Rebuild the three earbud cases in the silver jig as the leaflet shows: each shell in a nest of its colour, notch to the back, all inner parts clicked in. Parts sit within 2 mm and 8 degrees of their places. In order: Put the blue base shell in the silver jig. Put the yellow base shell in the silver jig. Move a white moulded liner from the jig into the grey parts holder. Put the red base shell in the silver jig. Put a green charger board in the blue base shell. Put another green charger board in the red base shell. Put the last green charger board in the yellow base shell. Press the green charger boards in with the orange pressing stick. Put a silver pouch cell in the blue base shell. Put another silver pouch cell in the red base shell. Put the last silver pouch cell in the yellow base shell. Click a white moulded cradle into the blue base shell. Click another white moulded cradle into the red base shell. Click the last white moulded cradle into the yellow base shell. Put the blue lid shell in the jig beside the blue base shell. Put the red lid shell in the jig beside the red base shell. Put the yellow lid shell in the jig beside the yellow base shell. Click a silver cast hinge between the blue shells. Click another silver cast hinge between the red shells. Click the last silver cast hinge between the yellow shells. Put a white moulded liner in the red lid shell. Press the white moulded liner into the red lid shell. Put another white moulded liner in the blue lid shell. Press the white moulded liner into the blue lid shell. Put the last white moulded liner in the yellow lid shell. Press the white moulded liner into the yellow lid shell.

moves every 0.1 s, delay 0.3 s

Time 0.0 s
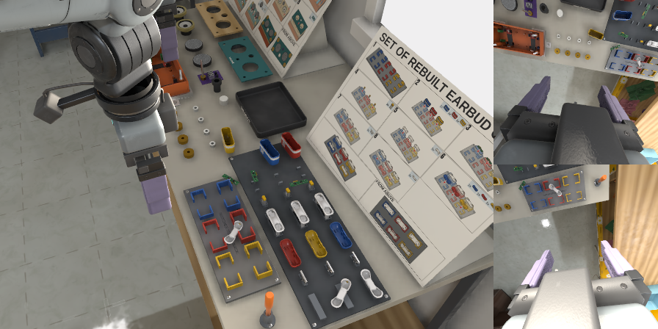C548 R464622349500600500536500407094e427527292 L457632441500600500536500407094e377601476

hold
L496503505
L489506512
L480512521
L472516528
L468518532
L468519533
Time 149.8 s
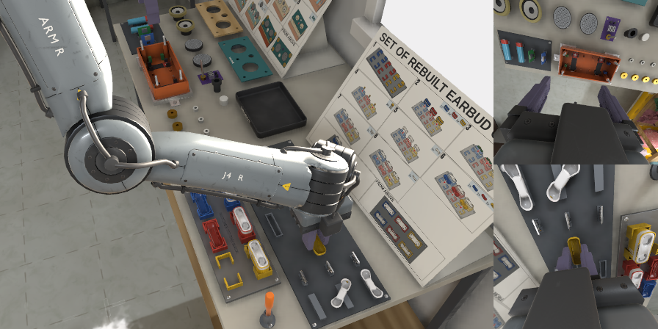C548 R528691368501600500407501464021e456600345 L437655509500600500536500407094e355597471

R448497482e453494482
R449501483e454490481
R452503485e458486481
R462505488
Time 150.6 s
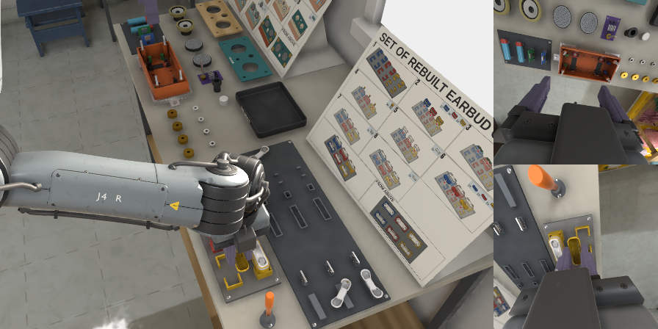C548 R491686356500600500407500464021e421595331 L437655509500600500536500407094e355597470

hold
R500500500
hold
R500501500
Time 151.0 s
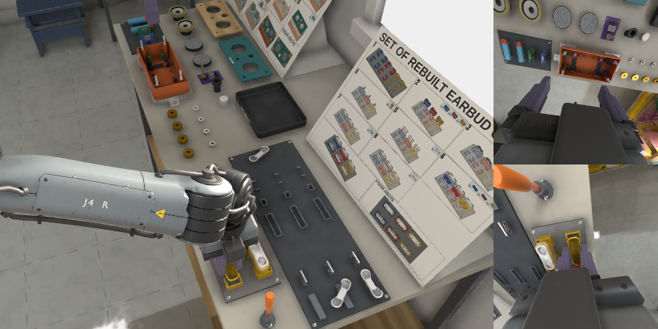C548 R488690354500600500407500464021e418593329 L437655509500600500536500407094e355597471

R500505500
R500509500
R500509500499500500500
R500506499499500500510
R500502499500500500508
hold
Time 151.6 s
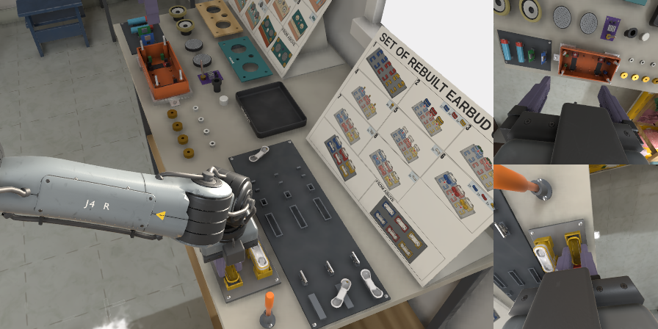C548 R488693354500600500407500464021e419593329 L437655509500600500536500407094e355597471

hold
hold
hold
hold
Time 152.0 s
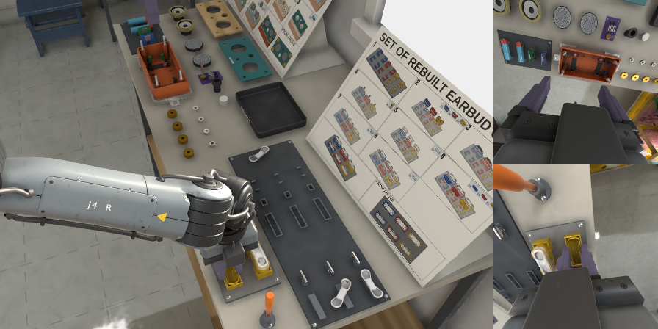C548 R488694354500600500407500464029e419593329 L437655509500600500536500407094e355597471

hold
R504490500
R509479499500500500485e502501501
R522477496
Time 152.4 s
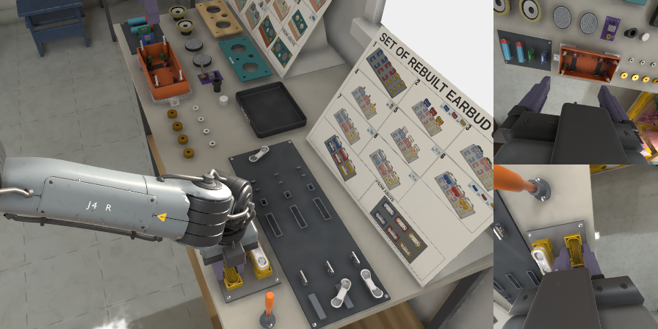C548 R488694354500600500407500464029e419593329 L437655509500600500536500407094e355597471

R536482493
R544490493
R546496493
R543500493
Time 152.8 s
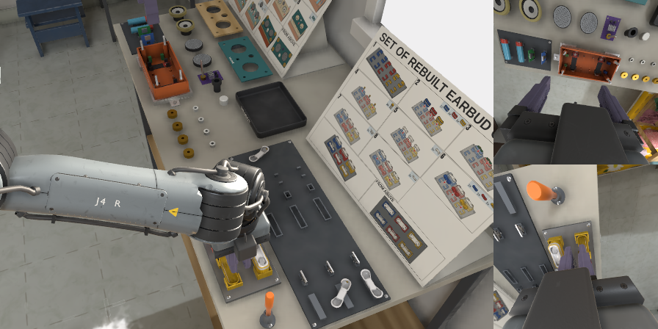C548 R495686353500600499407500464014e421594330 L437655509500600500536500407094e355597471

R539503494
R529506495
R519508497
R511511498
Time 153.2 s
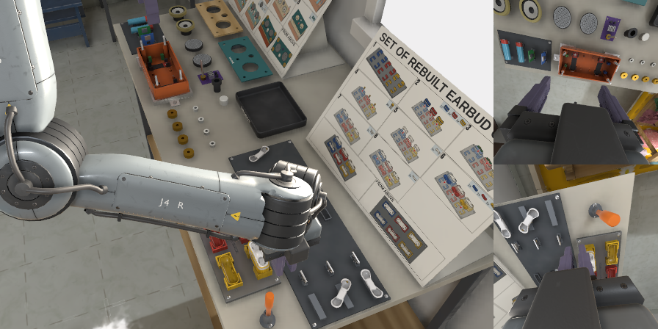C548 R515685350500600500407500464014e439598334 L437655509500600500536500407094e355597471

R506512499
R502508500
hold
hold
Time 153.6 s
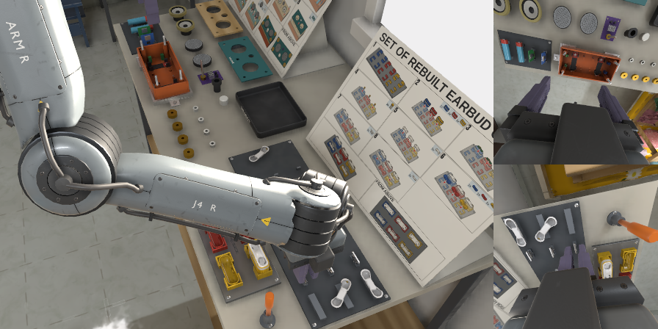C548 R522689349500600500407500464014e448598335 L437655509500600500536500407094e355597471

R500500500
R500501500
R500505500
R500509500
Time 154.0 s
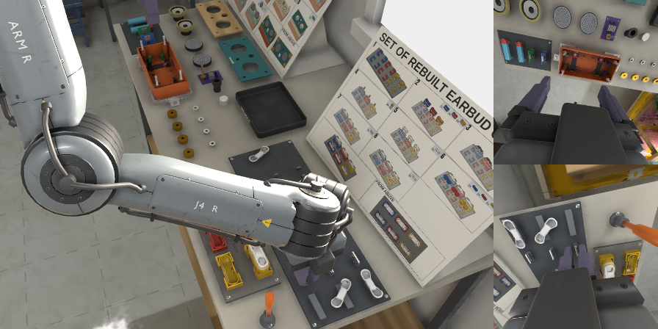C548 R523690349500600500407500464014e449598335 L437655509500600500536500407094e355597471

R500510500
R500508500
R500504500
hold
